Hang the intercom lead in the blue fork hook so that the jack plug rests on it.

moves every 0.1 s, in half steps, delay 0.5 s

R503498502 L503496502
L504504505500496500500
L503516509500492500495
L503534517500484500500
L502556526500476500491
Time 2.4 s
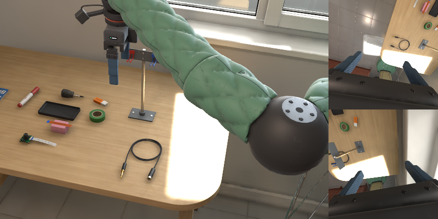C538 R511654621501600500516500599110e568518540 L479637465500600500515500599110e554596363

L502570530499470502500
L502574533499466502489
L504576531500464500500
L504578531500464500487
L504578531500466500500
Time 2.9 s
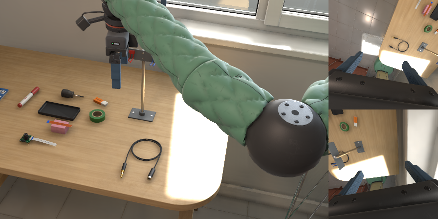C538 R511654621501600500516500599110e568519540 L479643467500600500506500600097e553598364

L505578532502466501487
L504576531501466503500
L502578530499466502490
L502580530500464500500
L503578528500464500493e489544538
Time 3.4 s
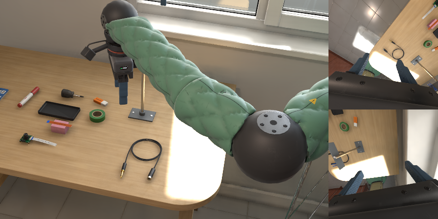C538 R511654621501600500516500599110e568519540 L479664475500600500474500597072e550608369

L504580527500464500500e489540538
L503578528501466503500e491544539
L503580528501466503500
L503578524500466500500
L503582524500464500500
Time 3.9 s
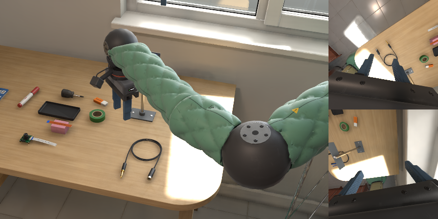C538 R511654621501600500516500599110e568519540 L479684482500600500447500585049e548619376

L502580523499464502497
L503578521501466503500
L502582518502466501500
L503580517500466500500
L503576514499468502500
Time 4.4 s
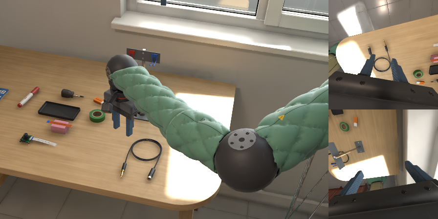C538 R511654621501600500516500599110e568519540 L479709490501600500420501561042e547630384

L502572511499470502500
L503556507499476502500
L504540505502482501500
L502524504502488501500
L502510501
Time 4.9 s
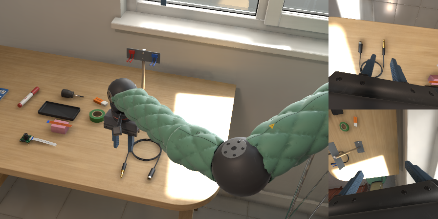C538 R511654621501600500516500599110e568519540 L479732494501600500405501532039e548642392

L502502501499498502500
hold
hold
hold
hold
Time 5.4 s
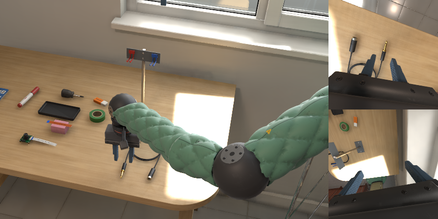C538 R511654621501600500516500599110e568519540 L479744496500600500401500515039e550650397

hold
L504494501
L504492501
L503494502
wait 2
L502508504
L501518506
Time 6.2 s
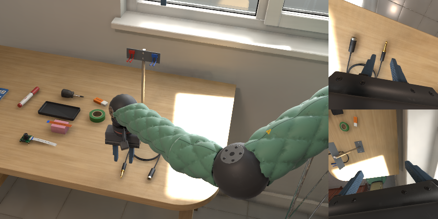C538 R511654621501600500516500599110e568519540 L479744496500600500401500514039e550651397

L501532506500498500500
L501536503
L503536502
L503528502500500500500
L502518501
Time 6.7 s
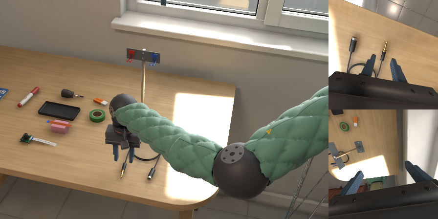C538 R511654621501600500516500599110e568519540 L479745496500600500401500514039e550651397

L502506501
L502500501
L502498501500500500461
L502496501
hold
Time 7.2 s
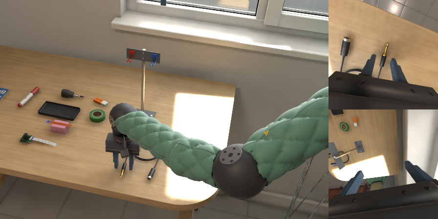C538 R511654621501600500516500599110e568519540 L479754497500600500401500513039e551655401

hold
hold
hold
hold
hold
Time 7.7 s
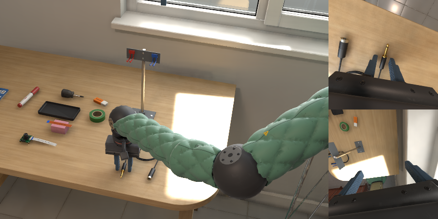C538 R511654621501600500516500599110e568519540 L479756496500600500401500513020e551656402

L503486502499498497500
L503476502499494494500
L503466502497486486500
L505460503495478478500
L506454506495474475500
L506456509495474475500
L506454509494474472500
L508454510494474472500
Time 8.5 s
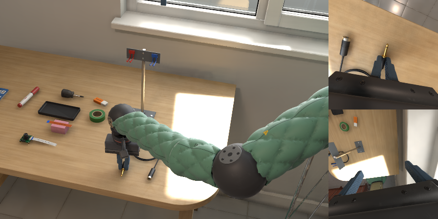C538 R511654621501600500516500599110e568519540 L479754497502600500401502511011e551655402

L507452512494472472500
L510454514494472472500
L509456515496472473500
L509458515495474475500
L508456517493474474500
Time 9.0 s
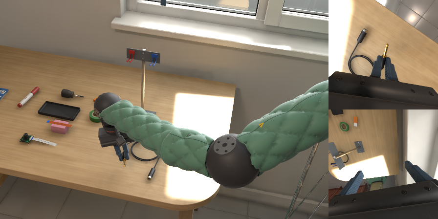C538 R511654621501600500516500599110e568519540 L480743498525597499404525488011e547652407

L510456518494474472500
L511456519494472472500
L512456522496472473500
L512458522496472473500
L510460521496472473500
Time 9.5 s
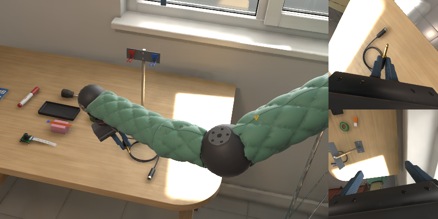C538 R511654621501600500516500599110e568519540 L481732501548588504419546463011e545651414

L512460522494472472500
L512460525494474472500
L514462526496474473500
L514462526496472473500
L514462526494472472500
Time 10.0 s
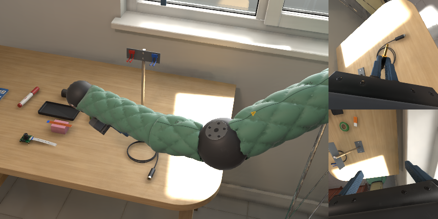C538 R511654621501600500516500599110e568518539 L483721506566574515445561443011e544652419

L511462527494474472500
L512462529496474473500
L512464529495472475500
L515466529495472475500
L514464530496472473500
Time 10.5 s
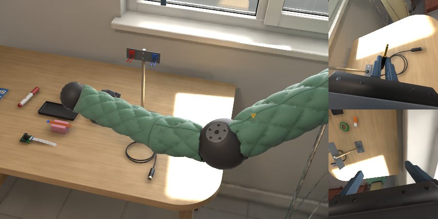C538 R511654621501600500516500599110e568518539 L486711512577556531478568430011e545654421

L514466530496474473500
L514466530496472473500
L512466532496472473500
L512468532496472473500
L514468533496472473500
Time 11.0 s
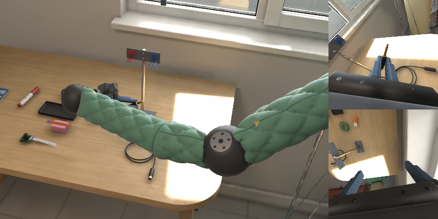C538 R511654621501600500516500599110e568518539 L488702520578539548514565425011e547658419

L514468533496472473500
L514470533495472471500
L513470535494472472500
L515472536496472473500
L515472536496472473500
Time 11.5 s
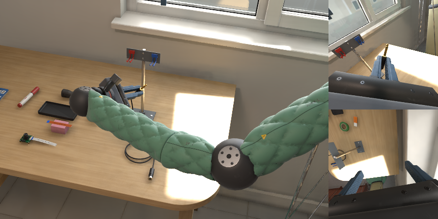C538 R511654621501600500516500599110e568519540 L491695527573524564544556430011e552664414

L515476536496472473500
L512474537496472473500
L514478540496472473500
L512478539495472475500
L513484535495476478500
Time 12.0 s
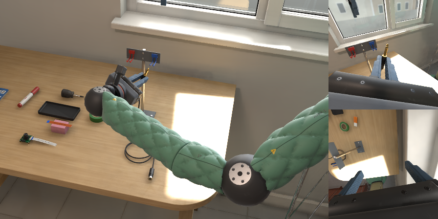C538 R511654621501600500516500599110e568519540 L494686537556509582575535445011e558669407

L511488531497480479500
L509492523498486484500
L506496516498490492500
L504498508499494497500
hold
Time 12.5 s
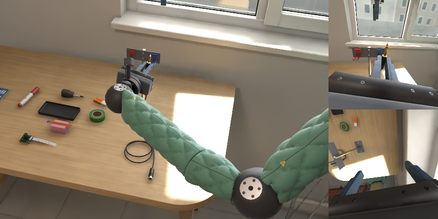C538 R511654621501600500516500599110e568519540 L497681547535502594593512465011e564674402

hold
hold
L503496509
L506496516497502501500
L508496524e488502533
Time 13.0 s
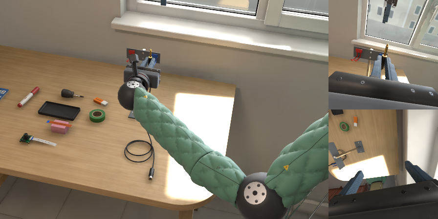C538 R511654621501600500516500599110e568519540 L498680552523500597597500477011e566675400

L507496529497502501500e489504536
L509498530499502502500
L509498530
L509500530499500502500
L510500528
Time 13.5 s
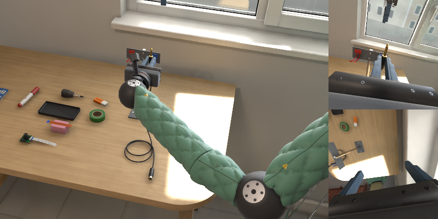C538 R511654621501600500516500599110e568519540 L499679554523501597597500477011e566675401

L508504524
L508508520
L506510516
L505510511
L504508505
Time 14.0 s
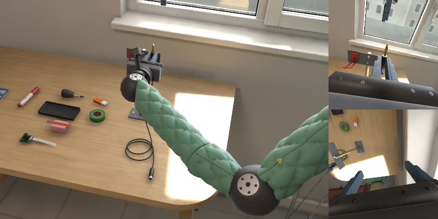C538 R511654621501600500516500599110e568519540 L500680561525502597597501475011e564676406

L503504502
hold
hold
L502498501500500500510
L502498501500500500508
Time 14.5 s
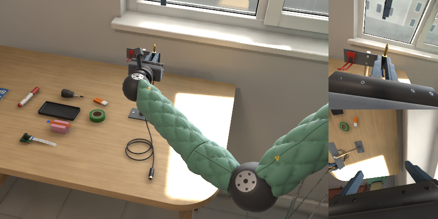C538 R511654621501600500516500599110e568519539 L502683565524502597597501476011e564677410

hold
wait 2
L502496497
L500496488
L496496473
L492496461500500500520
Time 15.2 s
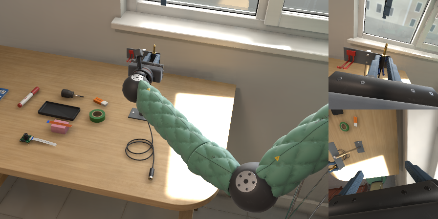C538 R511654621501600500516500599110e568519539 L501683565524502597597501476020e564678410

L487496444
L485496428500500500540
L484496422500500500540
L483496424500500500540
L487496444500502500540
